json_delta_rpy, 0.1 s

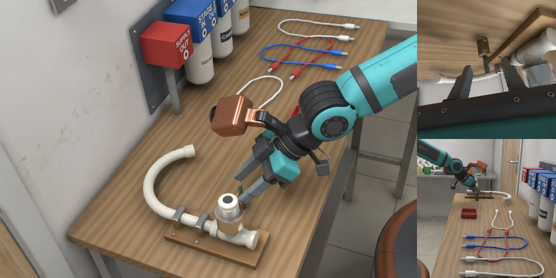R 484 392 61, 52 48 -71, -68 74 0, 50. Camera 104 885 755, 50 -55 -67, -80 -59 -11

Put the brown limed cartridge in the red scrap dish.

{"arm": {"position": {"x": 0.3, "y": 0.6, "z": -0.4}}}
